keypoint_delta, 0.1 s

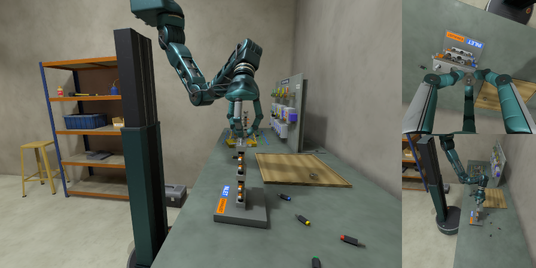R 120 112 560, 1 100 0, 45 0 89, 23, tips 0 -20 152, 17 10 152, -17 10 152. Base. Camera 342, -1 20 98, 100 3 0

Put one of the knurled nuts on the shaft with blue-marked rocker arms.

R502501500501500516495500484t500505499i495496498m505494497 B500500500
